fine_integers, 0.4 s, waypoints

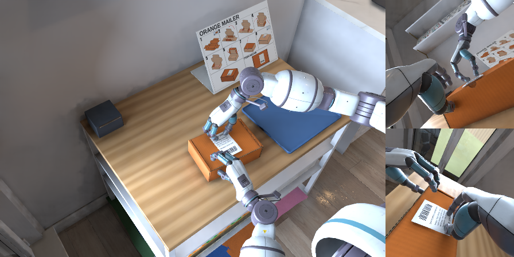R 683 -17 899, -1 1 -100, 21 98 1, 24, tips 22 37 152, 29 82 154, 3 82 154. L 580 71 892, 84 1 -54, -54 2 -84, 45, tips 14 -23 153, 30 -89 154, 5 -88 154. Base. Camera 102 579 1996, 48 -38 -79, -61 -80 1
68286,-1718,89895,-3383,-31129,-142,2439,2184,3704,15173,2946,8164,15379,302,8202,15352,58016,7072,89240,-16011,16240,-8684,4535,1356,-2273,15266,3031,-8853,15433,539,-8842,15424,0,0,0

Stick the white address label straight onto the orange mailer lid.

64639,-1243,88118,-3145,-30995,90,3099,2148,3232,15366,2989,8387,15459,585,8372,15445,58999,7049,88993,-15931,16044,-8833,3035,2797,-3363,15316,3028,-8861,15430,542,-8850,15420,7,4,1
